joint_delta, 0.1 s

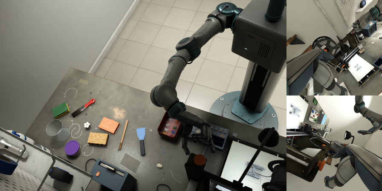R joints 95 5 125 38 105 73 27, 708 113 1251, 71 65 -26, -66 75 5, 40, tips 15 7 122, 15 88 122, 6 36 87, -9 31 78, -18 32 71. L joints 157 60 83 91 -19 -148 99, 398 301 1366, 0 0 -100, -99 -17 0, 93, tips 15 10 122, 21 -103 119, 4 -105 123, -13 -106 119, -28 -102 98. Torso joints 787. Camera 899 263 2063, -24 -46 -85, -66 72 -21

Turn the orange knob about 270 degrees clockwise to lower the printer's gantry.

R501493500486501503490497t500504500i500497501m500500500r500500500l500500500
